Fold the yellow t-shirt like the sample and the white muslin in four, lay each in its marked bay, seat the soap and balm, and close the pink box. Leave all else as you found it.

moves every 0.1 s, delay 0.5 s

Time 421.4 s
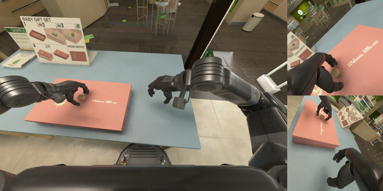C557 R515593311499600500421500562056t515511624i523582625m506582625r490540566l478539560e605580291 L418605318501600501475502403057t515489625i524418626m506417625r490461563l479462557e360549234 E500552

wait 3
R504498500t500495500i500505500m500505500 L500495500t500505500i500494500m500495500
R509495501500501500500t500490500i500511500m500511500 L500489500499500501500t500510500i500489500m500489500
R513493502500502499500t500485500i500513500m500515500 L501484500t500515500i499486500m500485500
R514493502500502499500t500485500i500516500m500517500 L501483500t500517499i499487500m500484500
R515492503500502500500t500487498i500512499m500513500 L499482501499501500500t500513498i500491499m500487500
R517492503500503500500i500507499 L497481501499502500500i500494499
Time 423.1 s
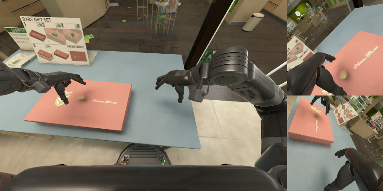C557 R527587313500600500425500566096t515488623i524605624m506606625r490540566l478539560e615574283 L415590319501600500469500405096t515512623i524395625m507393625r490460566l479461559e360548234 E500552

R524492505500504500500 L479488508500508500500
R524492506500504500500 L478489507500508500500
R524493506500504500500 L478490507500508500500
R523493505500504500500 L477490507500508500500
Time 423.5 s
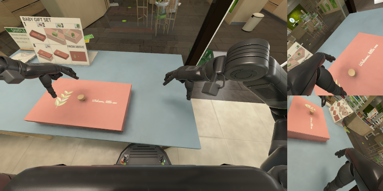C557 R536583315500600500429500571096t515488623i524606624m506606625r490540566l478539560e621570277 L408582321501600500456500410096t515512623i523395625m507393625r490460566l479461559e360548233 E500552

R522493505500504500500 L477492508500507501500
R521494505 L477494507500507501500
R520495505500503499500 L478496507500506500500
R519496504500503499500 L478496507500506500500
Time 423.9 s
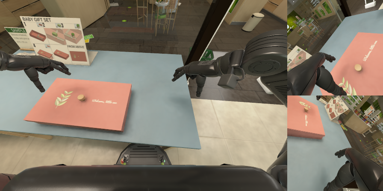C557 R545579318500600500434500575096t515488623i524606624m506606625r490540566l478539560e626566269 L399577324501600500446500416096t515512623i523395625m507393625r490460566l479461559e360548235 E500552

R518495504500503500500 L479497507500505500500
R517496504500502500500 L480498506500505500500
R515497504500502500500 L482500505500504501500
R513498503500502500500 L484500504500504501500
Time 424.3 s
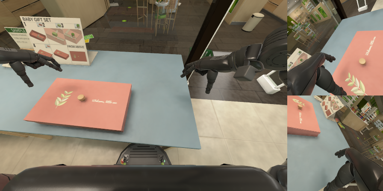C557 R553576319500600500437499577096t515488623i524606624m506606625r490540566l478539560e628564265 L391574327500600500439500421096t515512623i523395625m507393625r490460566l479461559e360548237 E500552

R508499501 L491501503
R504500500 L496501501
L500501500
hold
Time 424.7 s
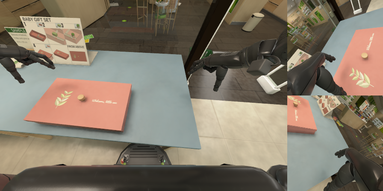C557 R560574321500600500440500580096t515488623i524606624m506606625r490540566l478539560e631561259 L383572329501600500433501426096t515512623i523395625m507393625r490460566l479461559e360549241 E500552

hold
hold
hold
R500502501
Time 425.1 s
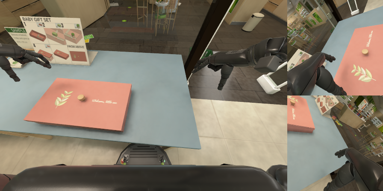C557 R563573321500600500441500581096t515488623i524606624m506606625r490540566l478539560e632560257 L378572331500600500431500428096t515512623i523395625m507393625r490460566l479461559e360549243 E500552

hold
hold
hold
hold
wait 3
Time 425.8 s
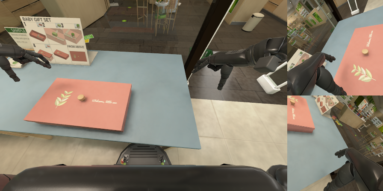C557 R563574322500600500441500581096t515488623i524606624m506606625r490540566l478539560e632560257 L378572331500600500431500428096t515512623i523395625m507393625r490460566l479461559e360549243 E500552

hold
hold
hold
hold
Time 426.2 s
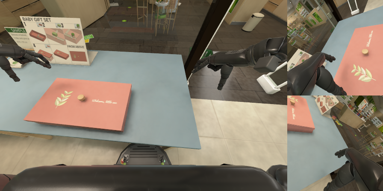C557 R563574322500600500441500581096t515488623i524606624m506606625r490540566l478539560e632560257 L378572331500600500431500428096t515512623i523395625m507393625r490460566l479461559e360549243 E500552

hold
hold
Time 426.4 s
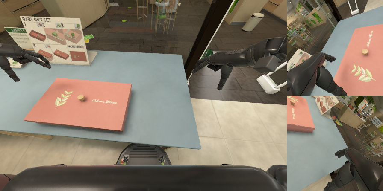C557 R563574322500600500441500581096t515488623i524606624m506606625r490540566l478539560e632560257 L378572331500600500431500428096t515512623i523395625m507393625r490460566l479461559e360549243 E500552

hold
hold
hold
hold
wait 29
done
